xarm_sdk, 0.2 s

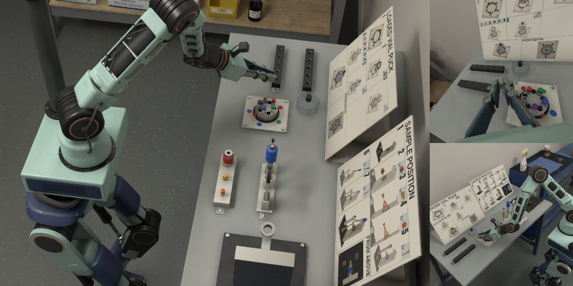R 482 417 102, 75 35 -56, 42 -91 -1, 11. Base. Camera 492 -1057 1536, -7 63 -77, 99 13 2
arm.set_servo_cartesian([482.0, 416.6, 102.1, -179.3, -55.9, 24.0])
arm.set_gripper_position(69)
base.move(0.0, 0.0, 0.0)

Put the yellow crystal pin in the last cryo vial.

arm.set_servo_cartesian([476.4, 374.5, 100.1, -180.4, -55.6, 23.4])
arm.set_gripper_position(0)
